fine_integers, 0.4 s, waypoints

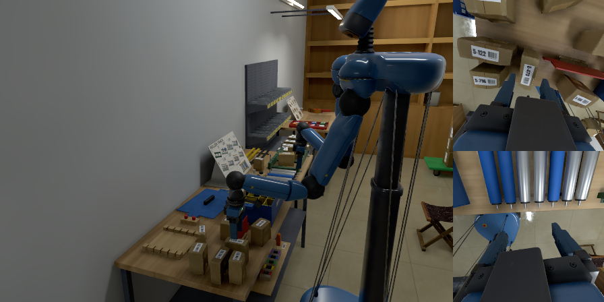R 285 -402 1018, 6 -5 -100, 0 -100 5, 94. L 506 398 990, 0 0 -100, -10 -100 1, 53. Base. Camera 253 1554 1700, 23 -93 -30, -97 -23 -2
28517,-40209,101757,30876,50,866,9400,50625,39835,98967,31329,-1533,-31,5306,0,0,0

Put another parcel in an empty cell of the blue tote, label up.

28530,-40286,101720,30880,49,861,9400,50603,40076,95618,31321,-1920,60,5306,-4,-5,-1
